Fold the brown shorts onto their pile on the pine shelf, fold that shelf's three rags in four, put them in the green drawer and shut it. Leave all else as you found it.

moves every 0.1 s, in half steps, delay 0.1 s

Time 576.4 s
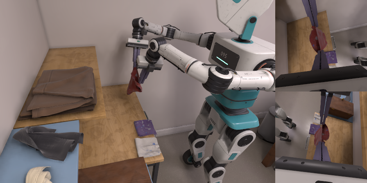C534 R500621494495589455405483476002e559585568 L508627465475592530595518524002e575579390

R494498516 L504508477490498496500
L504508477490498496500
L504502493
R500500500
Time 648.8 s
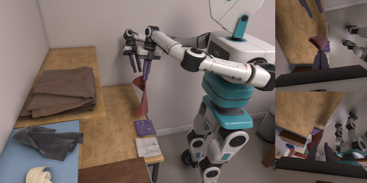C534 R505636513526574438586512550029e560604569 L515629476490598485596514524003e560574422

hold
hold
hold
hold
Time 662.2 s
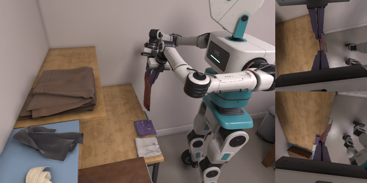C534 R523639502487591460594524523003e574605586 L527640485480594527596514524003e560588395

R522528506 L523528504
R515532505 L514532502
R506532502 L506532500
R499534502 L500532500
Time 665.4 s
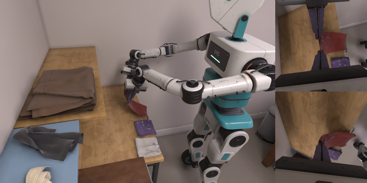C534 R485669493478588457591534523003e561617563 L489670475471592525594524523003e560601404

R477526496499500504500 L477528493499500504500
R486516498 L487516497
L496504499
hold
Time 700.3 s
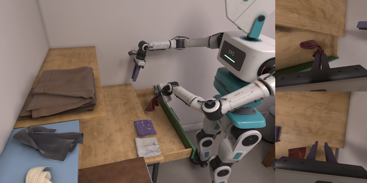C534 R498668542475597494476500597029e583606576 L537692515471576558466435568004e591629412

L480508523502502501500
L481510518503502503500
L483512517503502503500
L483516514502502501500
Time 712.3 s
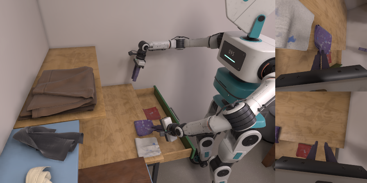C534 R498668543475597494476500597029e583606576 L531702449456561565466421551005e594604368

hold
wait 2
L506486502
L510468506497502497500
L511462509497502497500
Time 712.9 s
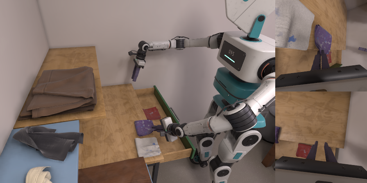C534 R497668543475597494476500597029e583606576 L532700450456562565466422552004e595603366

L509466514497502497500
L511474518497502497500
L511478520497504497500
L510480522498504499500
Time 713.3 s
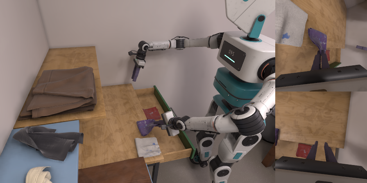C534 R498668542475597494476500597029e583606576 L535693453459565564465424554004e599605362

L509482529498504499500
L509484532497504497500
L510484538497504497500
L508488539497502497500
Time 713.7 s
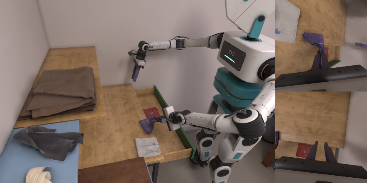C534 R498668542475597494476500597029e583606576 L537689459462567564466425557004e599607363

L508490539497504497500
L510492538
L510494538496504499500
L511500536496504499500e483502522
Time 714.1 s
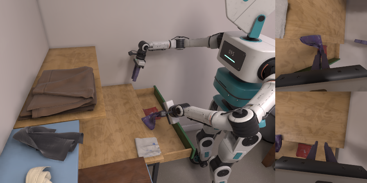C534 R498668543475597494476500597029e583606576 L539687467464569563466427560004e597609367

L511504533497504497500
L512506532497504497500
L512508532494504498500
L514512533494506498500
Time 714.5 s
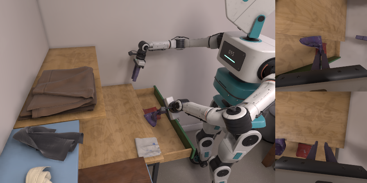C534 R498668542475597494476500597029e583606576 L541688475467571562467430563004e593610372

L514516533497506497500
L515518532497504497500
L515518529496504499500
L510510519
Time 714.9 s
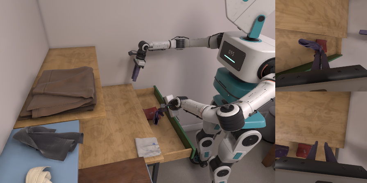C534 R498668542475597494476500597029e583606576 L544691482471574561468432566004e591613378

L500506506
L486510507
L475518510e485494527
L472520510
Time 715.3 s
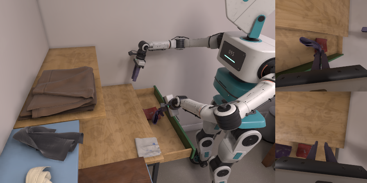C534 R498668542475597494476500597029e583606576 L543694485472574561469433567004e589613382

L473520506
L479522503
L486522501
L493522499498500499500
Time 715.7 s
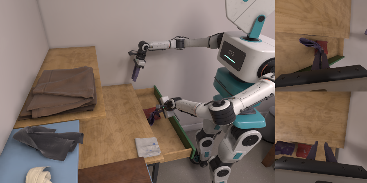C534 R498668542475597494476500597029e583606576 L538699486472574561469433567004e588614386

L497524497
L502526491497500500500
L507526485496500499500
L509526481
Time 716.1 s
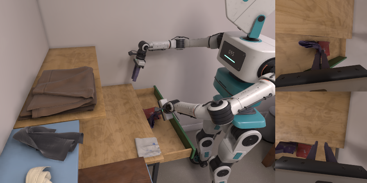C534 R498668543475597494476500597029e583606576 L538704485472575560468434568004e589616387

L510526479497500497500
L511524481
L513522485496500499500
L517522486496500499500
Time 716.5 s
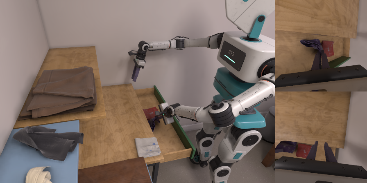C534 R498668543475597494476500597029e583606576 L540710481473577558468436569004e590618386

L517520486496500499500e505504494
L522520487e507506492
L522518490497500497500
L514512493
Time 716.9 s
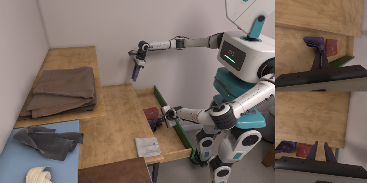C534 R498668543475597494476500597029e583606576 L545714478474578556467438571004e592620384

hold
hold
hold
L507502498
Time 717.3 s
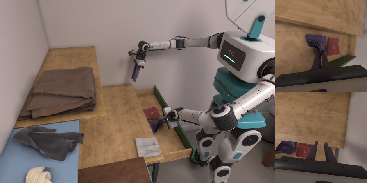C534 R498668543475597494476500597029e583606576 L546715477474579556467438571004e592620384

L514506496
L518508494
L518508494498500499500
L517508493
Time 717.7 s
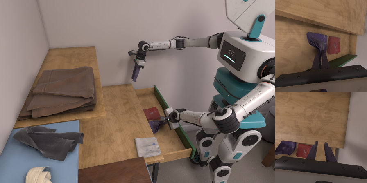C534 R498668542475597494476500597029e583606576 L549716476474579556467439572004e594622382

L514508491497500500500
L514506491
L514506491498500499500
L512506489
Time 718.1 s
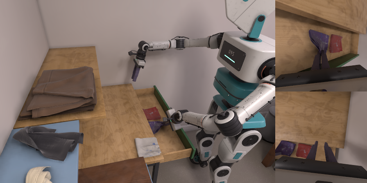C534 R498668542475597494476500597029e583606576 L552718474475580554466440572004e596624380

L513506488498502499500
L512506486
L512504486
L512504484498502499500
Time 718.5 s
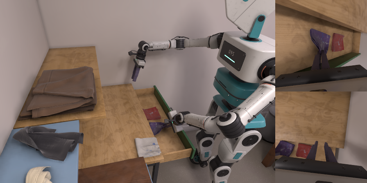C534 R498668543475597494476500597029e583606576 L555719471475580554467440573004e597624377

L509504484
L505502491
Le497496500
hold
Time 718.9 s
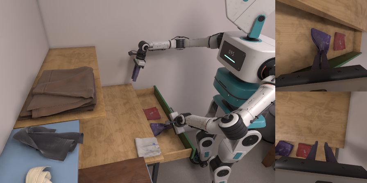C534 R498668543475597494476500597029e583606576 L556720469476581554467441574004e598623376

hold
hold
L500506497
L502510494502500501500
L504512493
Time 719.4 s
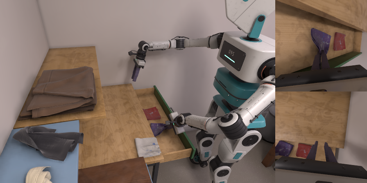C534 R498668543475597494476500597029e583606576 L556720469476581554467441574004e598623376

L502512491503500503500
L502514491
L499512492502500501500
hold
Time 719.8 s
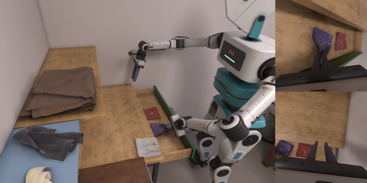C534 R498668542475597494476500597029e583606576 L557723467475579556468439572004e600625375

L501502498
hold
hold
L500498500501500498510
L500496500501500498512
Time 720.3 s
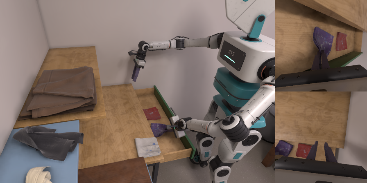C534 R498668543475597494476500597029e583606576 L557724467475579556468439572004e599625375

L501496498
L505496491
L510496479
L512496468
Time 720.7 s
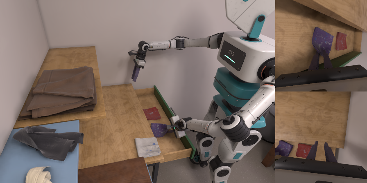C534 R498668543475597494476500597029e583606576 L557723465475579556468439572016e601624373

L513494461e513484469
L514490456e513480466
L514482456e513472464
L510470455500500500512e510462461
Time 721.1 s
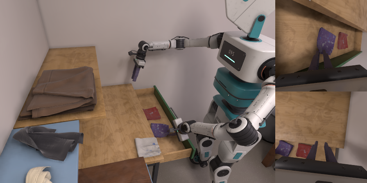C534 R498668543475597494476500597029e583606576 L560721456475579556468439572016e604620365

L500448455e504442461
L496436456e499430465
L495456472e497450479
Le497482495
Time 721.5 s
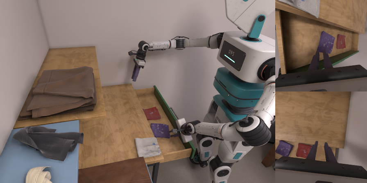C534 R498668543475597494476500597029e583606576 L560710447475579556468438572028e605608358

hold
hold
hold
hold
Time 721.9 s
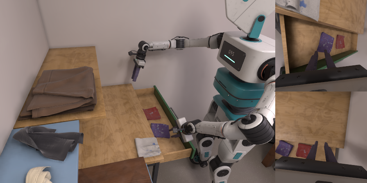C534 R498668542475597494476500597029e583606576 L560709446475579556468439572028e604608358

L493476486492502501503
L485452471483504498504e485442495
L479444466480504496500e479428500
L476450466480504496507e486444501
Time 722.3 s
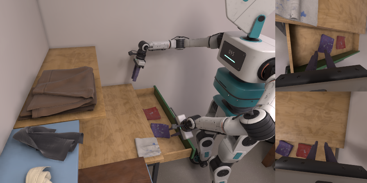C534 R498668543475597494476500597029e583606576 L557701441477584548469446578032e602598357

L474456466480504496500
L471462467480504496500
L466470465479504497500
L464474466479504497506
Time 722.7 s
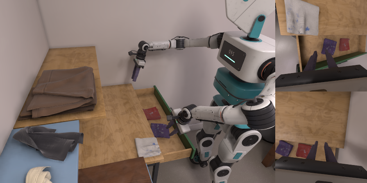C534 R498668543475597494476500597029e583606576 L551692434481592535470460587035e599589358

L456476465480504496500
L451478465480504496503
L446482464479504497500
L446484464479504497503
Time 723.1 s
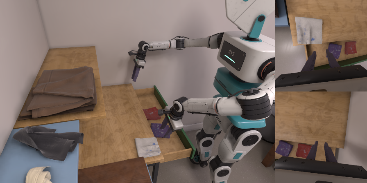C534 R498668542475597494476500597029e583606576 L540688426484596521472475593044e595585364

L445488466479504497500
L444494467479504497500
L447504470481502497500
L451514471483502498503
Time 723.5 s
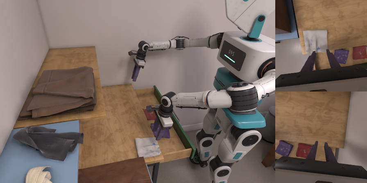C534 R498668543475597494476500597029e583606576 L528686419487599506474490596047e589585372

L451526474484502500500
L454536476487502499500
L471540485492502501500
L490538494
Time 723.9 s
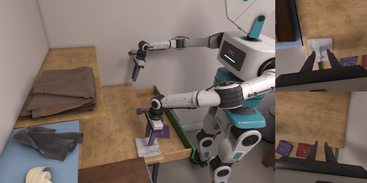C534 R497668543475597494476500597029e583606576 L519693414489599498476500597050e584591382

L498532499499500502500
L500528500
L500522500
L500518500
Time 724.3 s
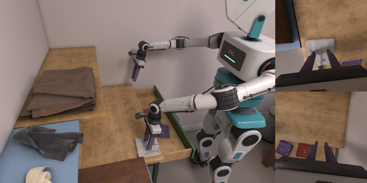C534 R498668543475597494476500597029e583606576 L519700414488599497476500597050e584595384

L500512500
L500508500
hold
hold
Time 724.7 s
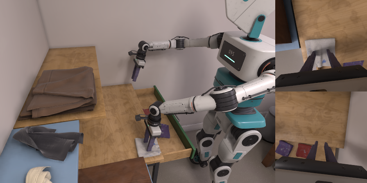C534 R498668543475597494476500597029e583606576 L519702414488599497476500597050e584597384

hold
L500502500
hold
L500504500
L500504500
hold
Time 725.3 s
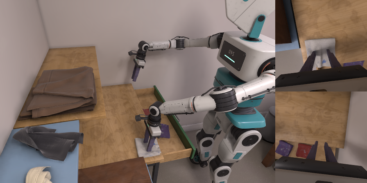C534 R498668543475597494476500597029e583606576 L519702414488599497476500597050e584597384

hold
L503500503
L506500508
L505502510
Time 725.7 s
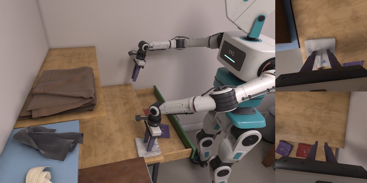C534 R498668543475597494476500597029e583606576 L520702415488599497476500597050e584597384

L505502510
L508500509
L508500509
L505500510
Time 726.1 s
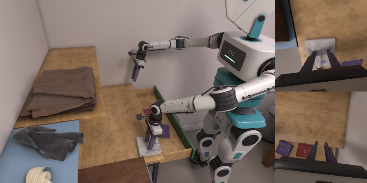C534 R498668543475597494476500597029e583606576 L521702417488599497476500597050e584596384

L505500510
L505500510
L503500508
L503502505e498494506
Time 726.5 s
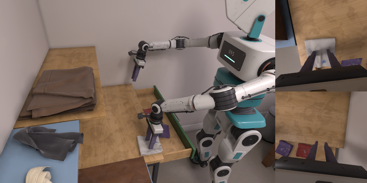C534 R498668543475597494476500597029e583606576 L522702419488599497476500597050e584596385

hold
L500500500
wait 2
L503502503
L505502507
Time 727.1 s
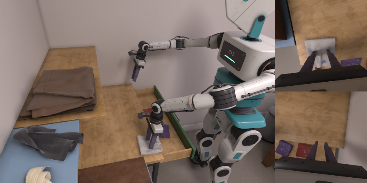C534 R498668543475597494476500597029e583606576 L522702419488599497476500597050e583595385

L505500510
L506500511
L506500508
L506500508
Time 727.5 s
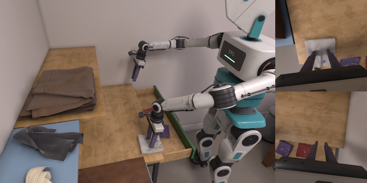C534 R498668543475597494476500597029e583606576 L524702421488599497476500597050e583595386

L505502510
L505502510
L506500508
L506500508
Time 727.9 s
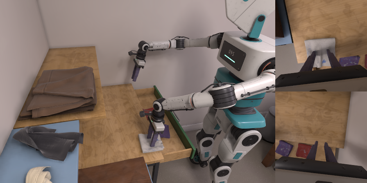C534 R498668543475597494476500597029e583606576 L525702423488599497476500597050e583594386

L503502505
hold
hold
R519502475491502498506 L500496500
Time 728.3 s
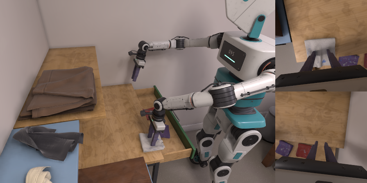C534 R498668543475597494476500597029e583606576 L526702424488599497476500597050e583594386

R540502448481504494511 L500488500
R547504440478506492500 L500476500
R545504439478506492515 L501464498
R545506439478504492500 L507454492
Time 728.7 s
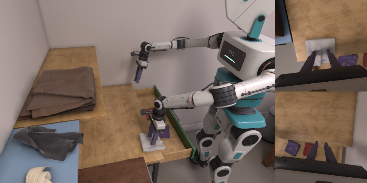C534 R506669532479596482479513597044e587609579 L526699424488599497476500597050e583591385

R544506440477504493505 L513448485
R541508440477506493500 L517448480
R540508439477506490505 L520454477
R538508441477504490500 L522462474
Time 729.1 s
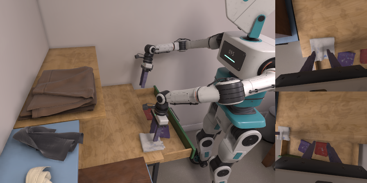C534 R514670520482593469484529594049e590612581 L528689421488599497476500597050e585584379

R537510439478504492504 L525466469500500500500
R536510441481504494500 L527470463
R537512442481504494503 L530472460499500502500
R537516442484504494500 L532476457
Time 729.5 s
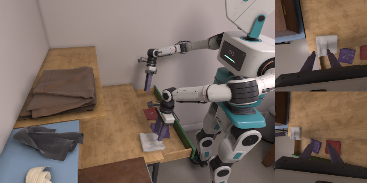C534 R523672505487587453489546588061e593618581 L534680413487599497476500597050e592577368

R536520444484502494504 L534478455499500502500
R536524444484502494500 L532478454
R536526444485504495504 L532480454
R536528444485504495500 L532484454499500502500e549506450
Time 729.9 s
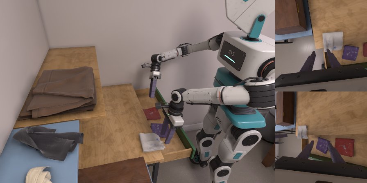C534 R531677493489582443494557582069e596623580 L541675403485599497476500597050e601573358

R534530445484502494503 L532486454e550514451
R533532444484504494500 L531488452499500502500
R530534444485504495504 L528488453499500504500
R527534444485502495500 L531488452
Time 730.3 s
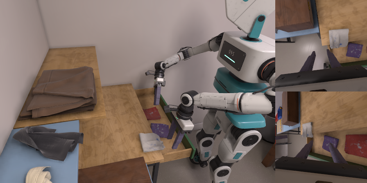C534 R539684480491575434499566575076e599630577 L548672393483598496476500597050e612575348

R523534443485504495504 L531490452499500502500e557516462
R520534443485504495500 L529492451499500504500
R517532444485504495500 L528496453
R513532442487502497500 L516498472
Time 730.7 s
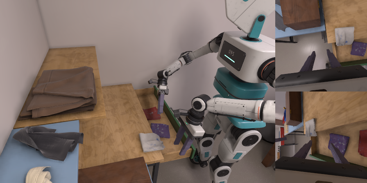C534 R543691467492567427503574567080e601637570 L555670382480598496476499597050e625578340

R509532441491502498503
R505534443496502499500
R502534443497502500500
R500536442497500500500
